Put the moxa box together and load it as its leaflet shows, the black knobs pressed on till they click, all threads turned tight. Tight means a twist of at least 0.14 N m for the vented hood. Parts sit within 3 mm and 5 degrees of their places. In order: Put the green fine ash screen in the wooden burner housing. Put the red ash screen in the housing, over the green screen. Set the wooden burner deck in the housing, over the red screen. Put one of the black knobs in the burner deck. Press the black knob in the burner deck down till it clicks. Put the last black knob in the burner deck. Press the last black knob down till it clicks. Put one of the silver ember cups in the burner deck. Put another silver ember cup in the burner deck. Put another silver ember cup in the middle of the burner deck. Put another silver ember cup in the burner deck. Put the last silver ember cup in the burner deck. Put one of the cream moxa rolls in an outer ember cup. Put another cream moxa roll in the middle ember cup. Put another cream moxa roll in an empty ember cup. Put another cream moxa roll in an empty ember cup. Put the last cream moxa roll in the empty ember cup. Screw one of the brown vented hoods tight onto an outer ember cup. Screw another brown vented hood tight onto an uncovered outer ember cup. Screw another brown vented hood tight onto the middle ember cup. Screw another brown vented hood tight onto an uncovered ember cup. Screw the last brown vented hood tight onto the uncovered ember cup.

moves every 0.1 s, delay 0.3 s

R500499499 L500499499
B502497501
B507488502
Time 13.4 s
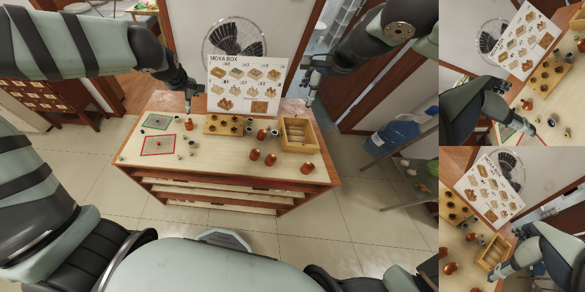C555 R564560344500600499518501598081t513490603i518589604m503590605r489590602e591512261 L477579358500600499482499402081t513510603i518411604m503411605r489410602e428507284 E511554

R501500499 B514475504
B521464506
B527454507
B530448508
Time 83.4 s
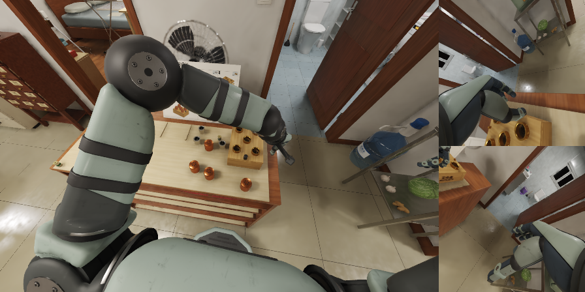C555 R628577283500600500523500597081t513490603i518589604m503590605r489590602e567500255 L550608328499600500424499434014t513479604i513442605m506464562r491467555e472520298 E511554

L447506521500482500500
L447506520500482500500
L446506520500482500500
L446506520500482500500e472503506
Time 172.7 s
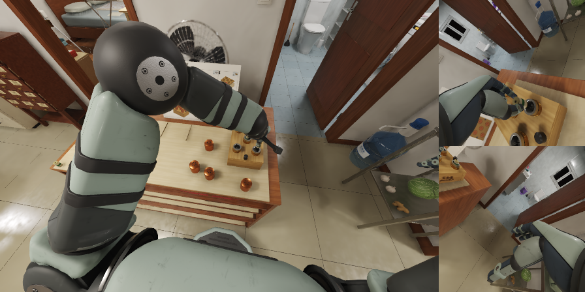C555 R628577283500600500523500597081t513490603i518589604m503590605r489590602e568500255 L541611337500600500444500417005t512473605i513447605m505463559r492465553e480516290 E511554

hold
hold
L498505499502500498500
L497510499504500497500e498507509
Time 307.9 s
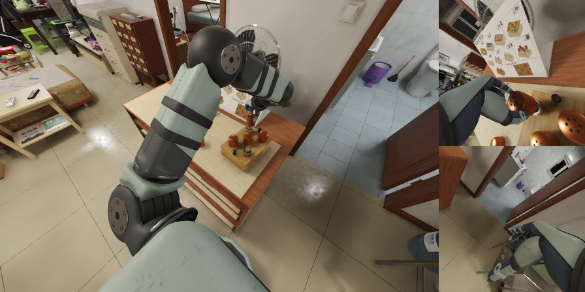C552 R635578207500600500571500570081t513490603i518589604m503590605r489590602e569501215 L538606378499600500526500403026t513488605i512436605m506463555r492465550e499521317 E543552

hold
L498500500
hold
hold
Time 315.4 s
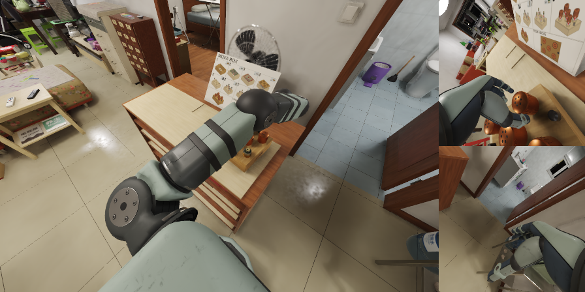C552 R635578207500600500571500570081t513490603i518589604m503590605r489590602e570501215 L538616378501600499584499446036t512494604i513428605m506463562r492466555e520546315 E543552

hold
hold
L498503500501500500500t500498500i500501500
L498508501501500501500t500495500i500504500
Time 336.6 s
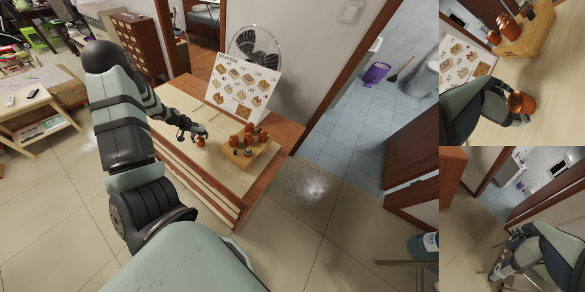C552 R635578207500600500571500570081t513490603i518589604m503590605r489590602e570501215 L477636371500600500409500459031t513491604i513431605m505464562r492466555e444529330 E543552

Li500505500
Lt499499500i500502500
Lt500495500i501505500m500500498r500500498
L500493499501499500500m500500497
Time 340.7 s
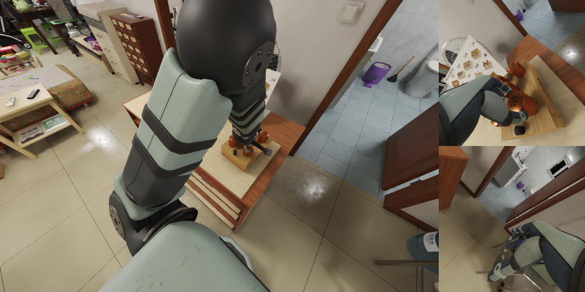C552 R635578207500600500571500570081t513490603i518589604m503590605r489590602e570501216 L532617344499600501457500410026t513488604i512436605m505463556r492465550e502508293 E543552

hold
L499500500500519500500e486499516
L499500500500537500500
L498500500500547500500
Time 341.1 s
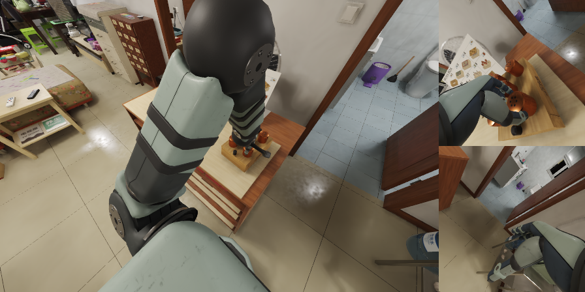C552 R635578207500600500571500570081t513490603i518589604m503590605r489590602e570501216 L532619344499600501457500410025t513488604i512436605m505463556r492465550e503509294 E543552

L498500500500549500500
L499500500500551500500
L499501499500554500500
L499500499501556500500
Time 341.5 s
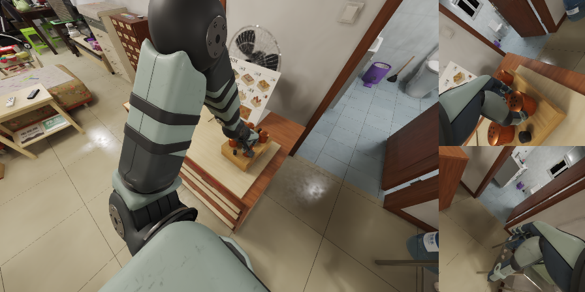C552 R635578207500600500571500570081t513490603i518589604m503590605r489590602e570501215 L532619344500600500414500450025t513488604i512436605m505463556r492465550e487509309 E543552

L499500499501557500500
L499501499500557501500
L498501498500557501500
L498500498500557500500
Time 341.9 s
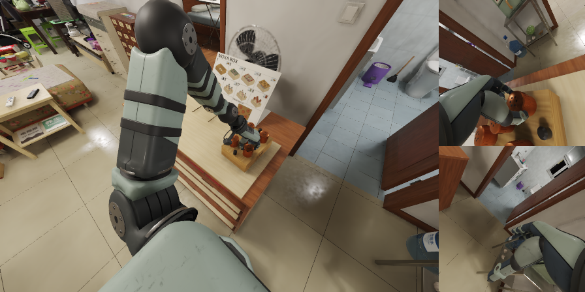C552 R635578207500600500571500570081t513490603i518589604m503590605r489590602e570501215 L532619344501600501403500525025t514488604i512436605m505463556r492465550e480516322 E543552

L498500498500557500500
L498501498501556501500
L498501498501556501500
L498500498500556501500
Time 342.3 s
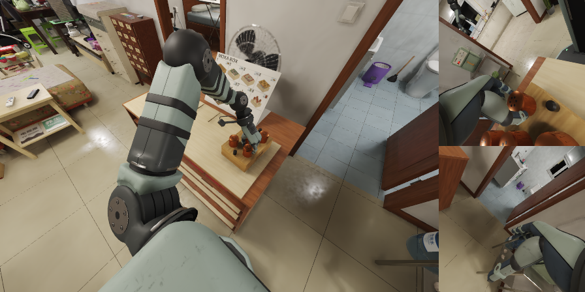C552 R635578207500600500571500570081t513490603i518589604m503590605r489590602e570501215 L532619343501600500453501588025t513488604i512436605m505463556r492465550e488527328 E543552

L498500499500557501500
L499500499500548501500
L499500498500527501500
Lt498494500
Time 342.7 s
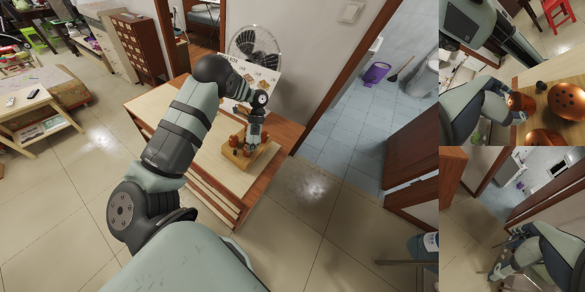C552 R635578207500600500571500570081t513490603i518589604m503590605r489590602e570501215 L531619343501600499542500591026t513488604i512436605m505463556r492465550e500537327 E543552

hold
hold
Lt500496500i501503500
L499500499t501499500i500501500
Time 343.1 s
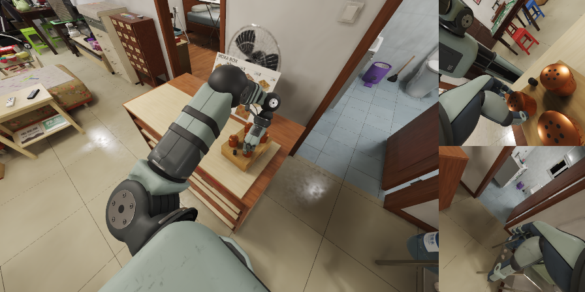C552 R635578207500600500571500570081t513490603i518589604m503590605r489590602e570501215 L531619343500600499554501584026t513489605i512437605m505463556r492465550e505539326 E543552

Lt501500500i500499500
Lt501501500
L499499499t500501500i500499500
L499497499500499499500t500501500i500498500
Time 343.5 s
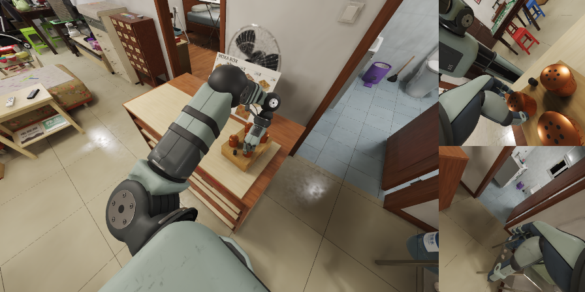C552 R635578207500600500571500570081t513490603i518589604m503590605r489590602e570501215 L531619343500600499554501584028t513490605i512436605m505463556r492465550e505539326 E543552

L498492499500492499500t500504500i500496500
L498488499500482500500t500505500i500493500m500500503r500501502
L498491500500466500500t500503500i500494500m500500504r500501504
L498496500500453500500m500500505r500501504
L498499500500447500500r500500503
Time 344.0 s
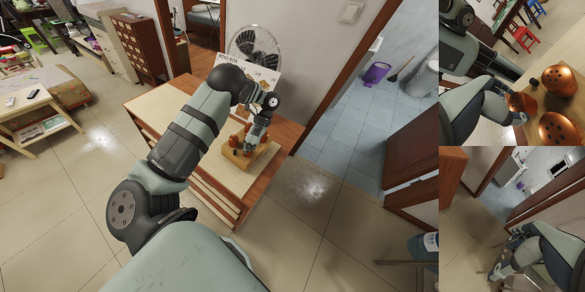C552 R635578207500600500571500570081t513490603i518589604m503590605r489590602e570501215 L531617343501600499547500588032t513493605i512433605m505463556r492465550e501536327 E543552

L499499500500445500500m500500502
L499499499500445499500t499499500r500500501
L499499499500446499500
L499499500500446499500t500499500
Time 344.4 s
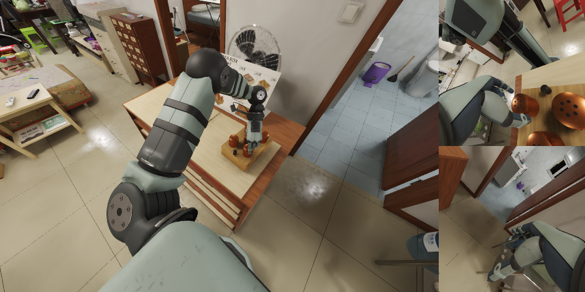C552 R635578207500600500571500570081t513490603i518589604m503590605r489590602e570501215 L531615343500600500482500598036t513495605i512428605m505464561r492466554e490528328 E543552

L500499500500445499500
L500499500500445500500
L500499500501445500500
L499499500501445500500
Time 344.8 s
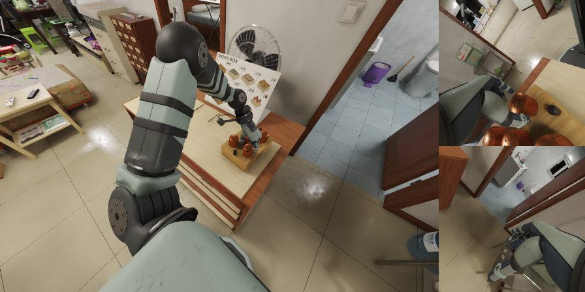C552 R635578207500600500571500570081t513490603i518589604m503590605r489590602e570501215 L531615343500600500417500556036t512494605i512428605m505464562r492466555e481517322 E543552

L500499500501446499500
L500498500500447499500
L500499499500448499500e528489467
L500499499500448500500e525495474
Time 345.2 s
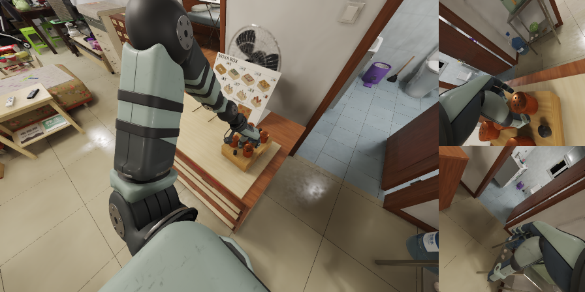C552 R635578207500600500571500570081t513490603i518589604m503590605r489590602e570501215 L531616343499600500402499480035t513494605i512428605m505464562r492466555e482509312 E543552

L500499499500449500500e523501484
L500499500500448499500e532506482
L500499500500446499500
L501499500500444500500
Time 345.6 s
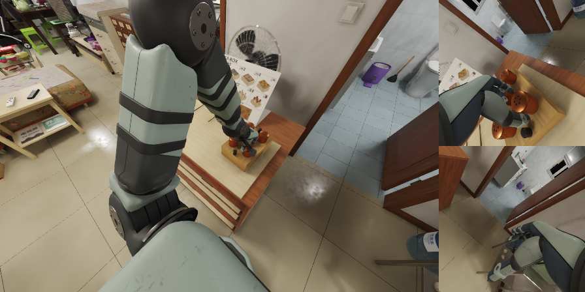C552 R635578207500600500571500570081t513490603i518589604m503590605r489590602e570501216 L531616344499600500442499419035t513494605i512428605m505464562r492466555e491506301 E543552

L501500499500444500500e532519494
L500500499500444500500e524522510
L498501500500444500500
L497501501500445500500
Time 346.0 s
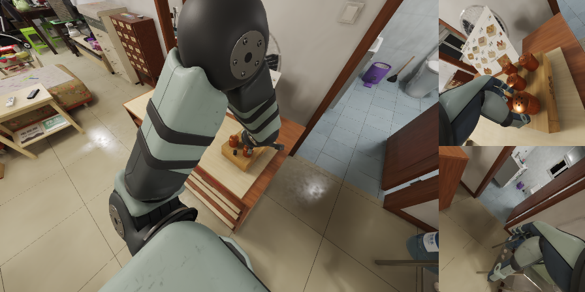C552 R635578207500600500571500570081t513490603i518589604m503590605r489590602e570501216 L531615344499600500515500401035t513494605i512428605m505464562r492466555e506511294 E543552

L498500500500445500500
L498500499500445500500
L498500498499446500500
L498500499499461499500
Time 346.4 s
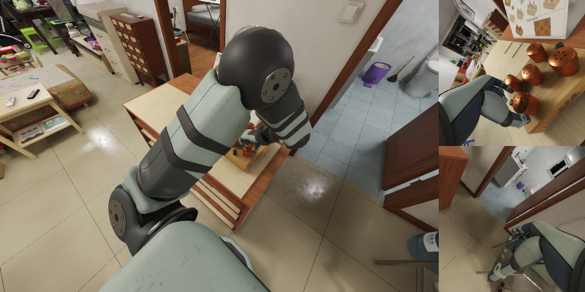C552 R635578207500600500571500570081t513490603i518589604m503590605r489590602e570501215 L531615344499600500582500442035t513494605i512428605m505464562r492466555e514521300 E543552

L498500500500483499500
hold
hold
hold
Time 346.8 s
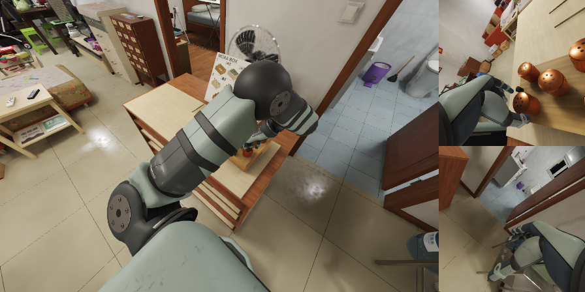C552 R635578207500600500571500570081t513490603i518589604m503590605r489590602e569501215 L531615343500600500600500503035t513494605i512428605m505464562r492466555e517529305 E543552

hold
hold
hold
L499500500
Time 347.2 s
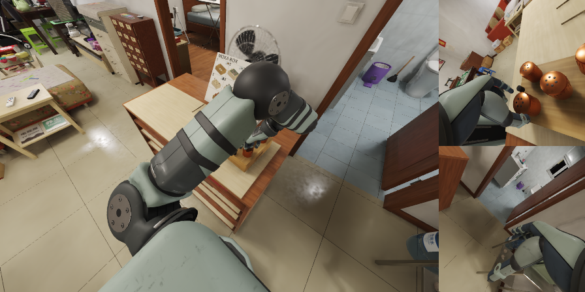C552 R635578207500600500571500570081t513490603i518589604m503590605r489590602e570501216 L531615344500600500600500503035t513494605i512428605m505464562r492466555e517529306 E543552

hold
hold
L498500500
L498501500t500498500i500503500
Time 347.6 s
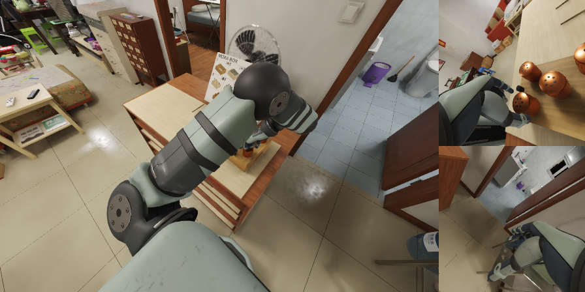C552 R635578207500600500571500570081t513490603i518589604m503590605r489590602e570501215 L531615344500600500600500503035t513494605i512428605m505464562r492466555e518529305 E543552

L499505501t500496500i500505500
L500508501t500496500i500505500
L499508501t500496500i500505500
L499505500t500496500i500505500
Lt500496500i500505500
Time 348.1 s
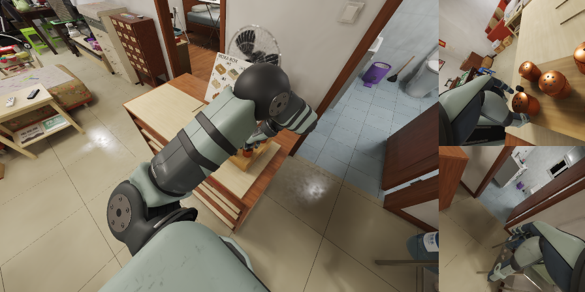C552 R635578207500600500571500570081t513490603i518589604m503590605r489590602e570501215 L531617344500600500600500503031t513491605i512432605m505464562r492466555e518531306 E543552

L499501499t500496500i501500500
Lt500498500i501504500
Lt500494499i501508499m500500499r500500499
Lt500490498i501513498m500500497r500500497
